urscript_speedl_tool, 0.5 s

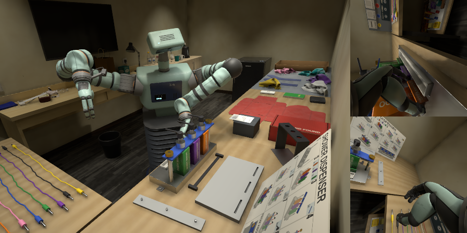R -319 264 680, 0 100 0, 25 0 -97, 36, tips 13 15 104, 20 63 106, 5 64 105. L 54 490 802, 55 75 -37, 57 -1 82, 45, tips 13 0 104, 12 -78 105, 5 -37 60. Base. Camera 544, -2 40 92, 100 6 0

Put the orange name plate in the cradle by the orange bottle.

speedl(in_tool([0.000, 0.000, 0.000, 0.00, 0.00, 0.00]), a=5) # right
rq_move(140) # right
set_thumb([0.000, 0.000, 0.000]) # right
set_index([0.000, 0.000, 0.000]) # right
set_middle([0.000, 0.000, 0.000]) # right
speedl(in_tool([-0.019, 0.002, -0.041, 0.00, 0.00, 0.00]), a=5) # left
rq_move(113) # left
set_thumb([0.000, 0.000, 0.000]) # left
set_index([0.000, 0.000, 0.000]) # left
set_middle([0.000, 0.000, 0.002]) # left
set_base([0.000, 0.000, 0.000])
